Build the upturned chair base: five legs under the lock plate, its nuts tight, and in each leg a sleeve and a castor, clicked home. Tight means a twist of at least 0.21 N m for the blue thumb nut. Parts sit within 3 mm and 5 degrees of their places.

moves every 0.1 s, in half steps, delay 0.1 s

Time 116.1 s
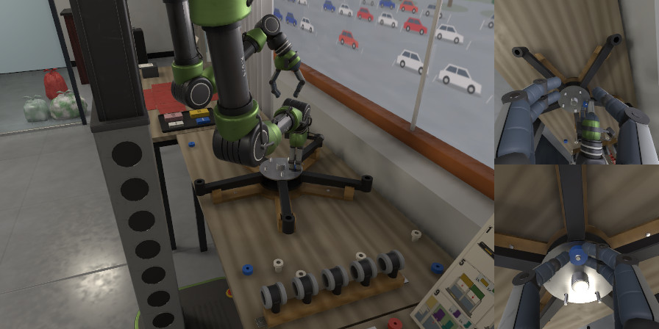C530 R540658526501600500468500405018t500482644i512516645m488518646e494588434 L535609573500600500598500478047t500532646i512469646m488468646e455589528

Rt500498500i500503500m500503500
Rt500498500i500505500m500504500
Rt500496500i500506500m500506500
Rt500494501i500507501
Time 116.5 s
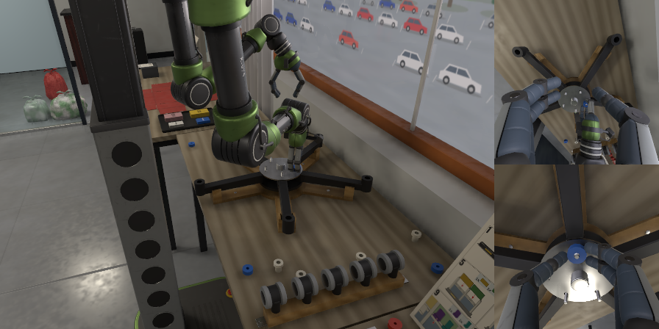C530 R539658526500600500466500406025t500478644i512520645m488521646e494588434 L534609573500600500598500478047t500532646i512469646m488468646e455589528

Ri500505501m500504500
Rt500497501
Rm500502501
R500488498
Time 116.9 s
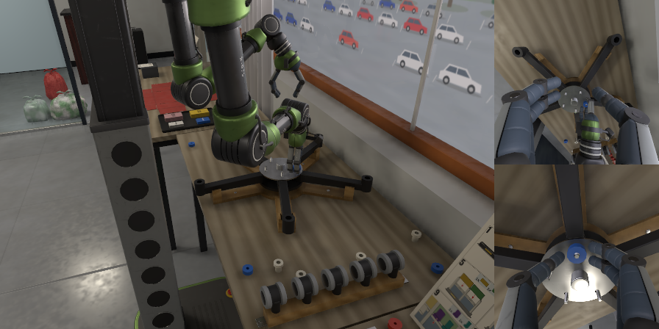C530 R539658526500600500466500406035t500473645i512525646m488525646e494588434 L534609573500600500598500478047t500532646i512469646m488468646e455589528

R498470498i500501500
R505456491
R516452476500502500500
R538462451500508500500
